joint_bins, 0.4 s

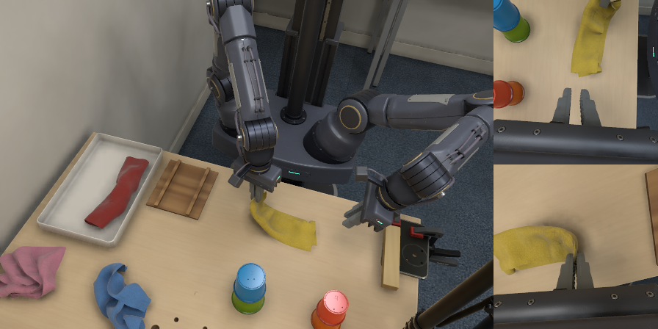R joints -51 33 -23 104 -3 53 47, 393 -6 74, 1 6 -100, -24 -97 -6, 3. L joints 58 40 85 90 -35 85 -62, 450 226 171, 0 -43 -90, -100 0 0, 13. Torso joints 325. Base. Camera 1049 124 988, -63 -16 -76, -31 95 6

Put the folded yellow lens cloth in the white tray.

117 125 128 99 128 164 144 8 128 128 128 128 128 128 128 30 128 128 128 128
